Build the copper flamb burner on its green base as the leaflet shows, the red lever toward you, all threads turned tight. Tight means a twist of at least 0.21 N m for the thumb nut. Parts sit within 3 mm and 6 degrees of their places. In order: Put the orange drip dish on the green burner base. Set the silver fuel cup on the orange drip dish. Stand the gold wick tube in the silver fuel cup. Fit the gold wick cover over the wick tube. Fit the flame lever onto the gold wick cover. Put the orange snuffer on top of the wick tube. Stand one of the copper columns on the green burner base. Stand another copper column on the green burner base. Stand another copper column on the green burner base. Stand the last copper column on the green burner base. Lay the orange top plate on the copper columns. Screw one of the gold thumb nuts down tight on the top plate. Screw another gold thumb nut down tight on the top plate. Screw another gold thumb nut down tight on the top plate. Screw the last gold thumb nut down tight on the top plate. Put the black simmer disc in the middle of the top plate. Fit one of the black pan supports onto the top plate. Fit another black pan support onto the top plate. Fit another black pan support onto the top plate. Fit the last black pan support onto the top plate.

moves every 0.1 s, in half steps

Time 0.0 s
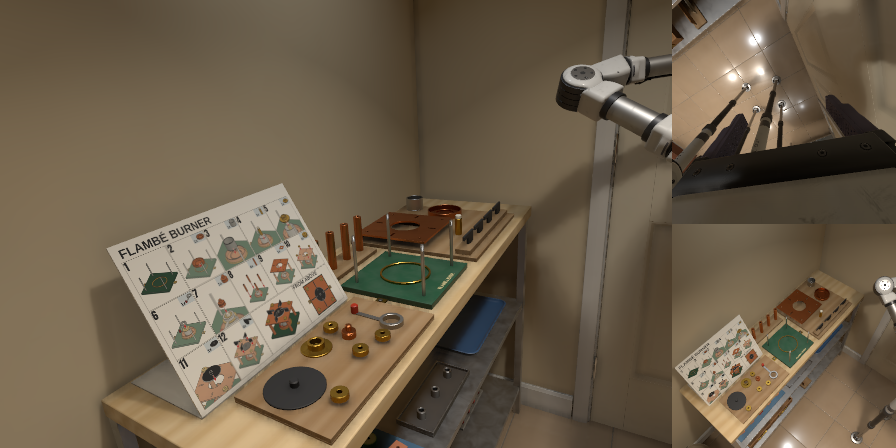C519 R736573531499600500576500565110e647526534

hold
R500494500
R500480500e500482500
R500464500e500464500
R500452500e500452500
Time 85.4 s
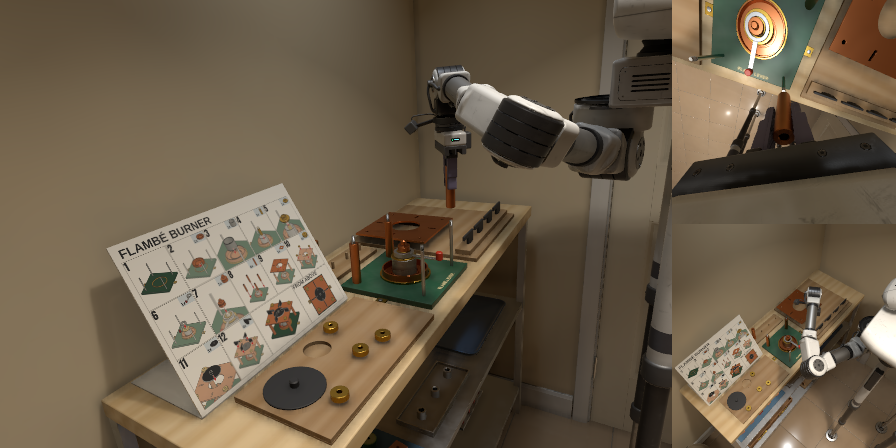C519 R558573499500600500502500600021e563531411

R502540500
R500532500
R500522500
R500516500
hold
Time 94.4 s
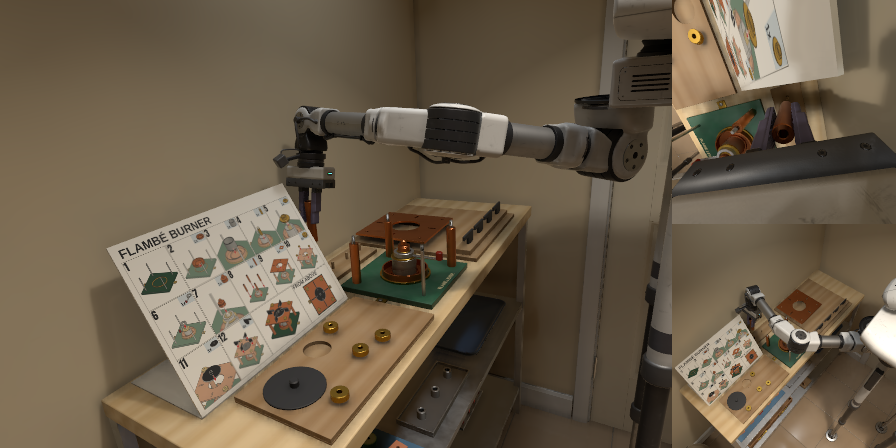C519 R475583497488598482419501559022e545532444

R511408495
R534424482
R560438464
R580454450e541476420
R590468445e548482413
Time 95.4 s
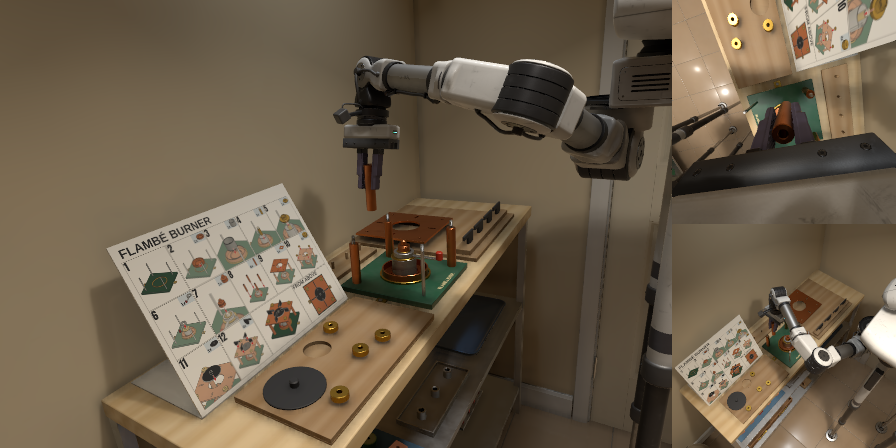C519 R512563475487598482419500559022e567519413

R599508442
R597518444
R588526449
R564532463
R539532478
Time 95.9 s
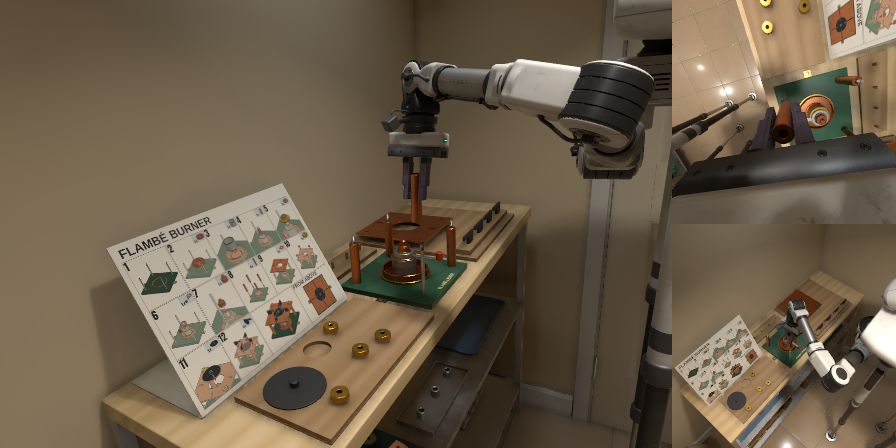C519 R533568463487598482419500559022e584521397

R517522490
hold
hold
hold
R498506500
R498514500
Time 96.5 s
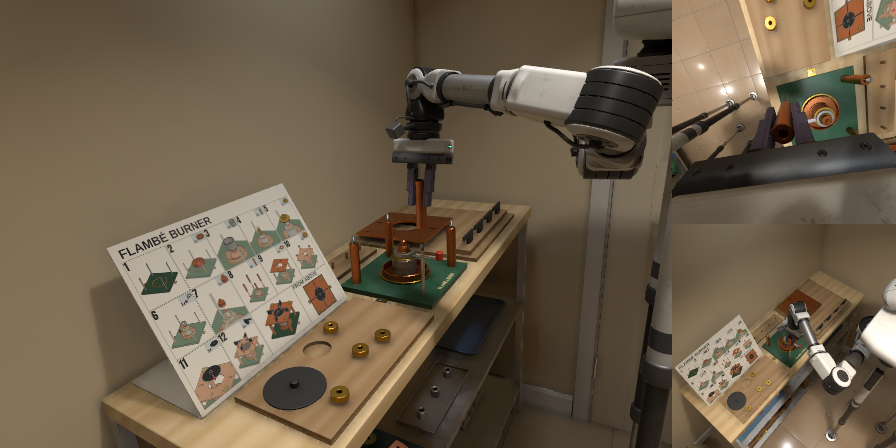C519 R534571463488598482419501559022e585523395

R500528502
R500538502
R500540500
R500532500
R500524500
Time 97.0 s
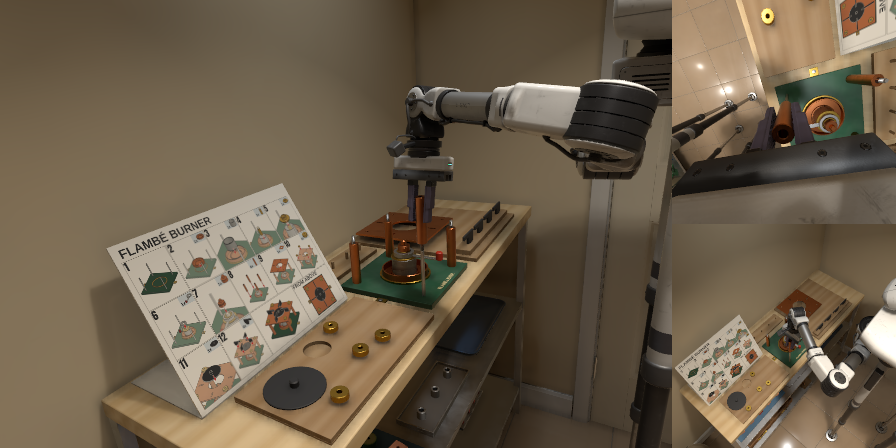C519 R534580463488598482419501559022e584527395

R500514500
R500508500
hold
hold
hold
R500514500
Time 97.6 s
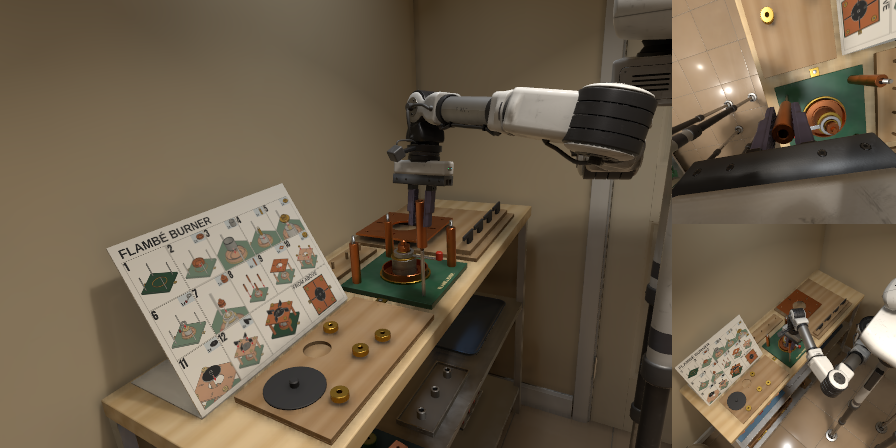C519 R534581463488598482419501559022e584527395

R500532500
R500552502
R502562502
R502568502
R502570502
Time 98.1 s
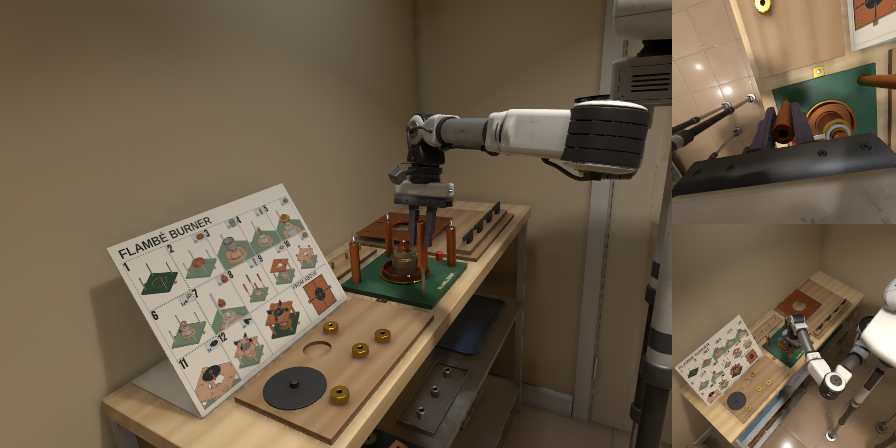C519 R534594463488598482419501559022e582533394

R502566502
R502556502
R502544502
R502536502
R502526502
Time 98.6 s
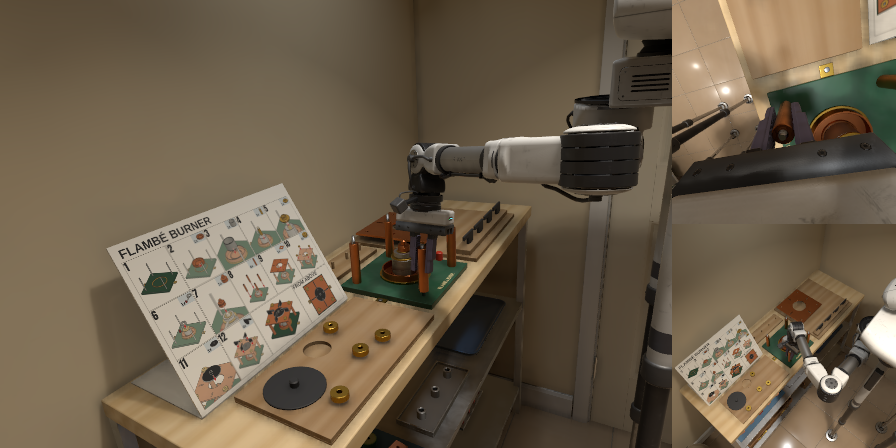C519 R534608463488598482419500559022e581539393

R502516502
hold
R502502502
hold
hold
R502500502500500500512
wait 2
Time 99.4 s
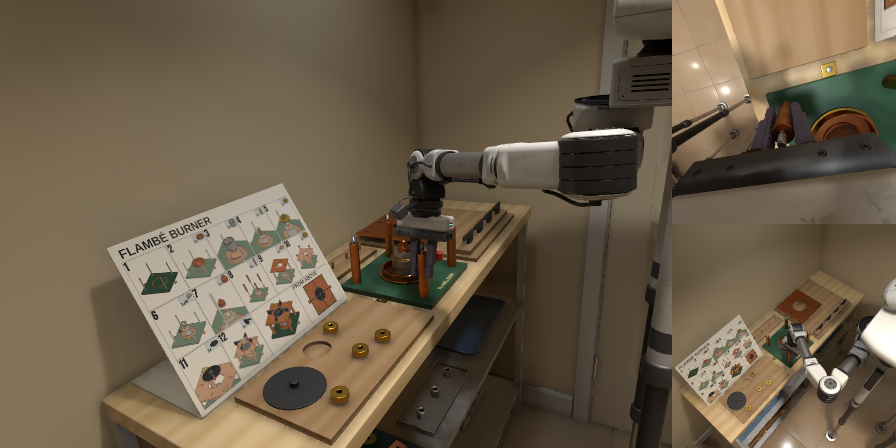C519 R534610463488598483419501559022e581540393

hold
hold
hold
hold
hold
R500476500
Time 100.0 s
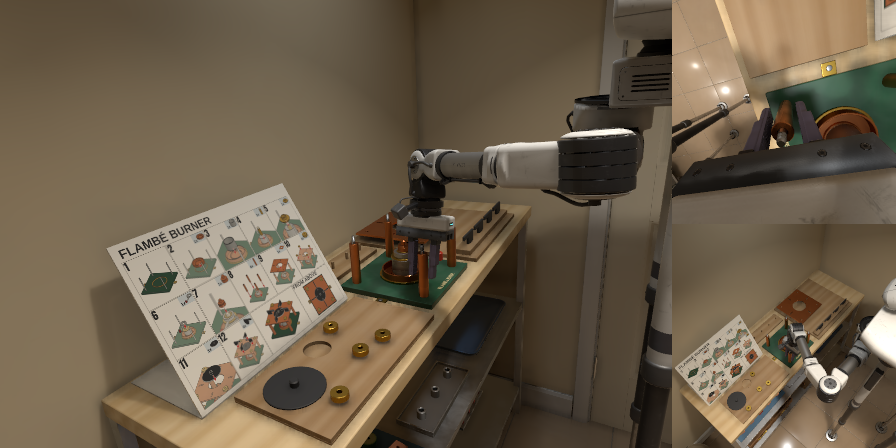C519 R534610463488598483419501559034e580540393

R500450500500500500540
R500420502500500500540
R499404508500504500540
R498402536502518498540
R497414568502534496538e462472534
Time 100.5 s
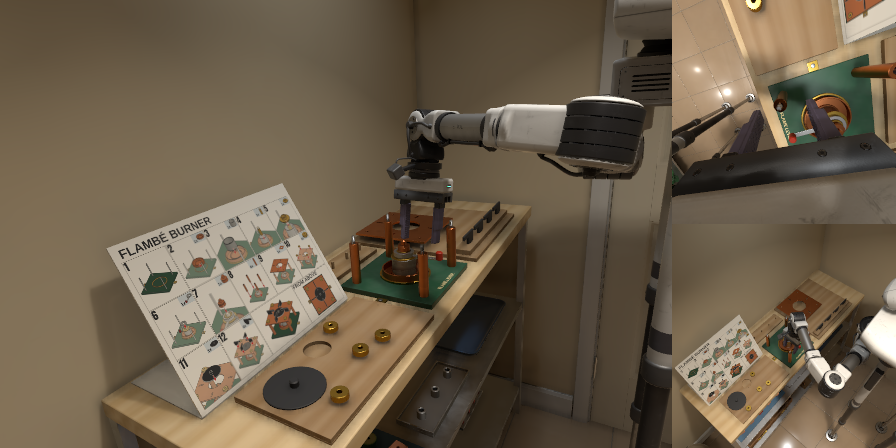C519 R534588468487598485424500565068e581531395

R493434600505548494500
R491452618505556494500
R493470626505560492500
R494482630505562492500
R494494630503564492500
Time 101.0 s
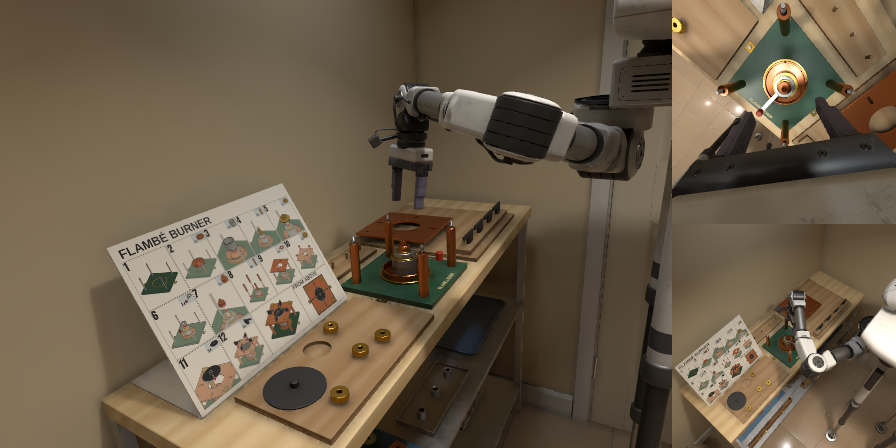C519 R532579498488599495465501594084e563529412

R494502630503564492500
R494512630503564490500
R496520628501564490500
R495532624501562492500
R495542620501560494500
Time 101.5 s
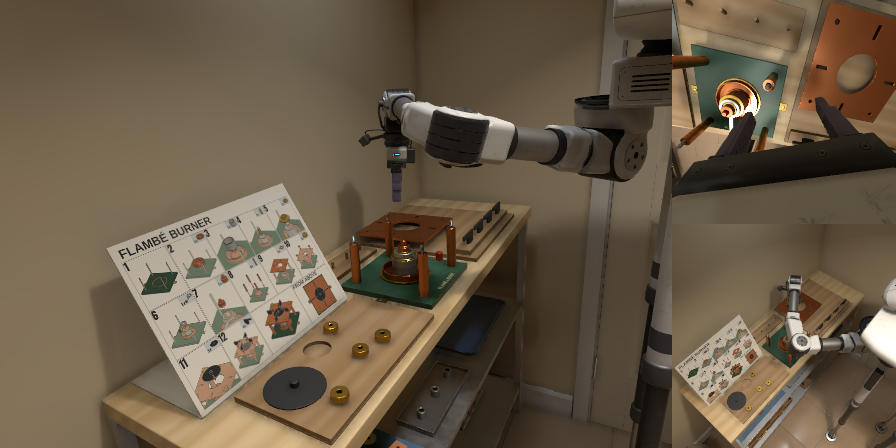C519 R530584530496600500520501598084e546534439

R496558612499556494500
R495574602499550494500
R495590582498540496500
R496596558500530498500
R497584532500516500500
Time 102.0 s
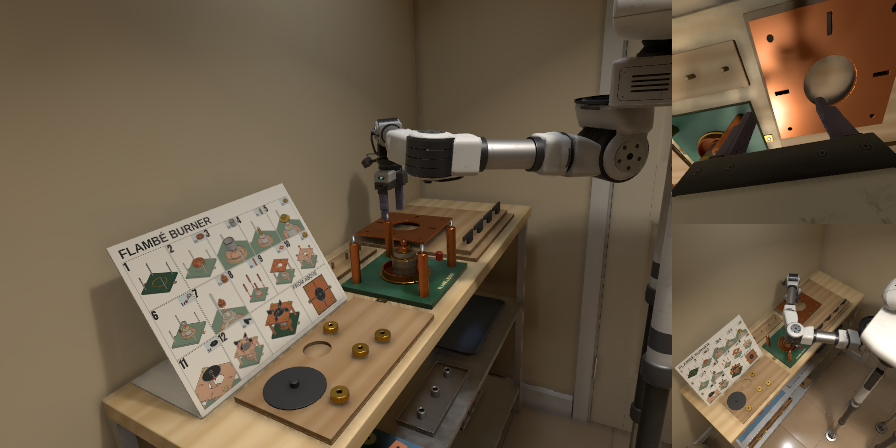C519 R529604552500600499555501584084e540545462

R499562514500506500500
R500532504
R500512500502500500500
hold
hold
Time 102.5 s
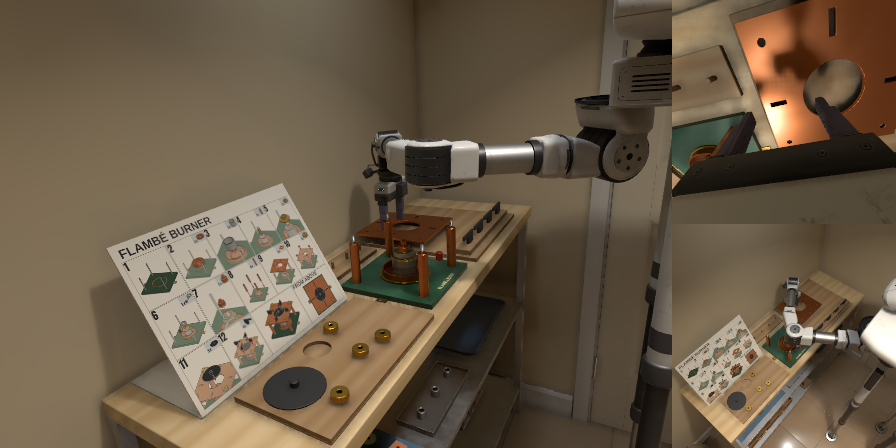C519 R529610553500600500556500583084e539549464

R498508498
R498518498
R500530498
R500536498
R500536500
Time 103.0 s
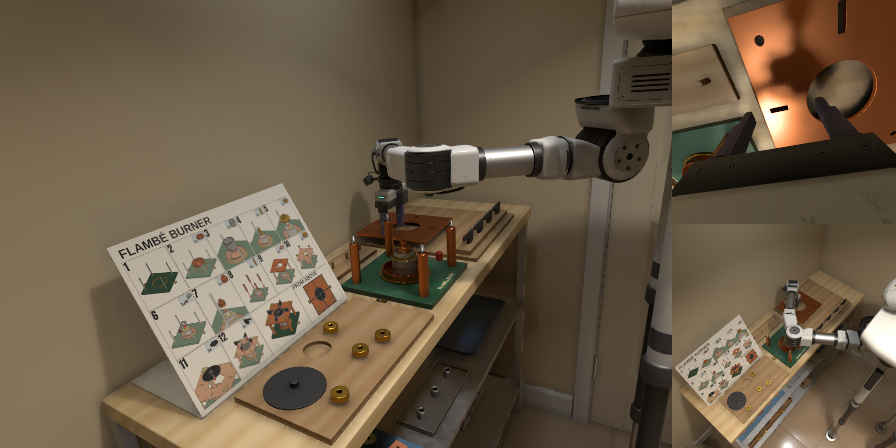C519 R529616552500600500556500583084e539552464

R500528500
R500518500
R500512500
hold
R500502500
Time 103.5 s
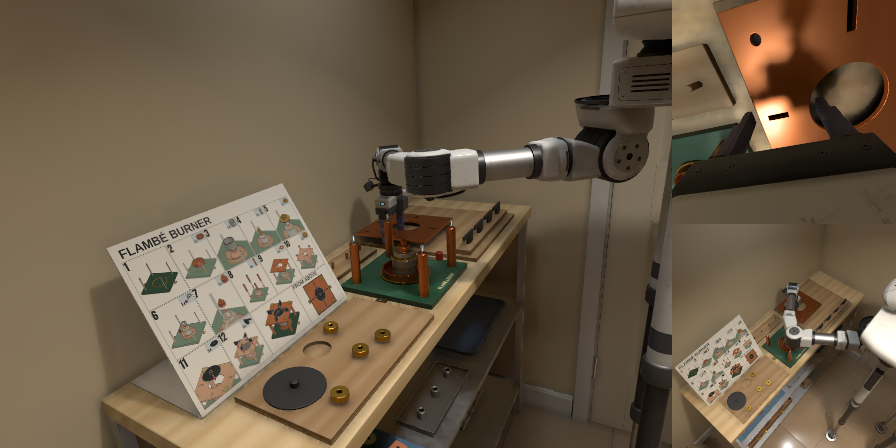C519 R529620552500600500556500583084e539554464

R500500500500500500460
R500500500500500500460
R500500500500500500460
hold
R500500500500500500460
R500500500500500500490
R500500500500500500490
R500500500500500500490
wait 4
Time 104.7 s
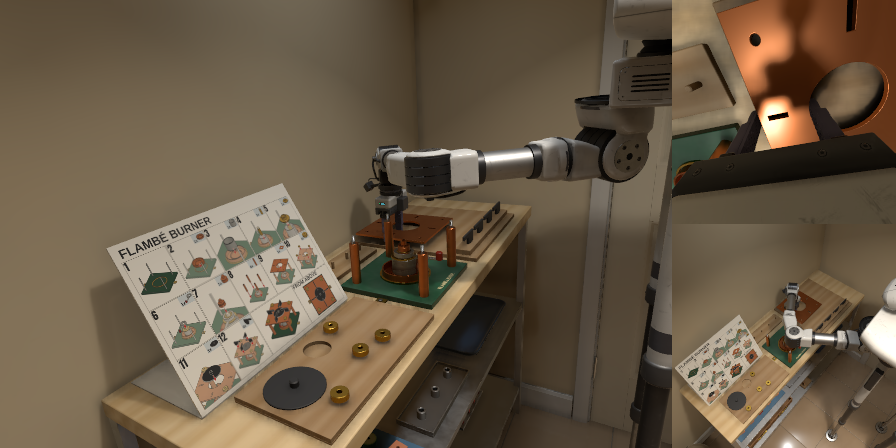C519 R529620552500600500556500583065e539554464

R500484500
R500466498
R500440500
R501416494
R498400482
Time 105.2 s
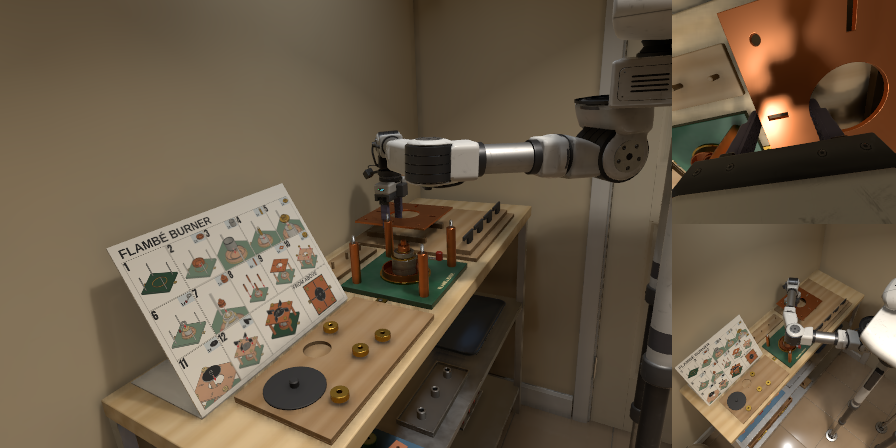C519 R529608551499600498556502583065e539548464

R494396465
R492404445
R489414430
R487430414
R486442406
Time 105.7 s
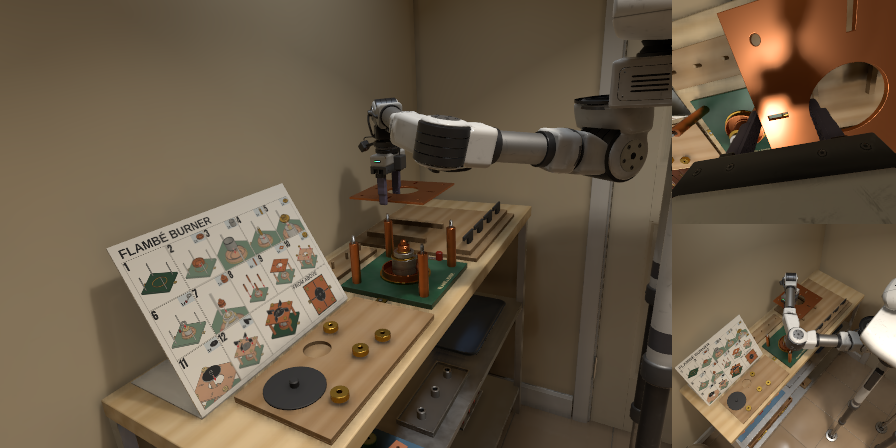C519 R527587535500600499556501583065e542537450

R485456398e526498410
R483464396e530504411
R483476392e536508407
R483486392e542504410
R484494390
